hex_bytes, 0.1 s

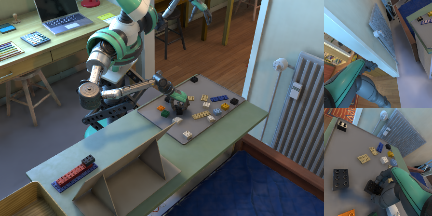R 98 1091 1312, 0 100 0, 98 0 19, 26, tips 15 25 124, 23 66 126, 6 66 125, -10 40 64, -21 39 58. L 245 903 1932, 0 100 0, -92 0 38, 96, tips 15 12 123, 21 -106 124, 4 -106 125, -13 -107 122, -28 -104 102. Base. Camera 1115, 1 64 77, 100 -1 0

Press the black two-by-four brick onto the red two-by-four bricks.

7F77F3796800800800E398008008007FD7EA7F97FA7F27FF8018007EA800800800800800800800800800000800800800800800800800800800800800800800800800800800800
